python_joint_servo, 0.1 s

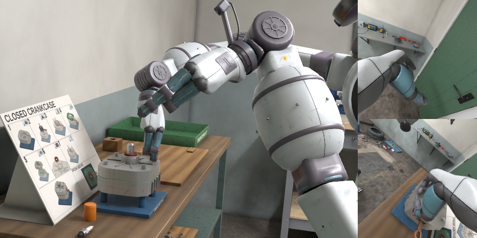R joints 125 33 -106 97 126 -53 -54, 677 29 982, 0 0 -100, -23 97 0, 10, tips 25 37 133, 26 80 135, 9 54 93. L joints 37 56 33 139 25 -115 108, 532 588 1232, 79 5 -61, 9 -100 4, 68, tips 21 2 153, 21 -118 155, 9 -54 93. Torso joints 438. Base. Camera 272 1553 1380, 21 -96 -17, -97 -23 7
right.servo_j([2.189, 0.578, -1.843, 1.686, 2.192, -0.919, -0.948])
right.gripper.move(0.010)
right.move_thumb(0.025, 0.037, 0.133)
right.move_index(0.026, 0.080, 0.135)
right.move_middle(0.009, 0.054, 0.093)
left.servo_j([0.641, 0.979, 0.580, 2.420, 0.440, -2.013, 1.893])
left.gripper.move(0.068)
left.move_thumb(0.021, 0.002, 0.153)
left.move_index(0.021, -0.118, 0.155)
left.move_middle(0.009, -0.054, 0.093)
torso.move(0.438)
base.move(0.000, 0.000, 0.000)

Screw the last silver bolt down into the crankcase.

right.servo_j([2.124, 0.502, -1.766, 1.555, 2.275, -1.187, -1.312])
left.servo_j([0.638, 0.977, 0.580, 2.420, 0.438, -2.010, 1.892])
left.move_index(0.021, -0.118, 0.154)
torso.move(0.439)
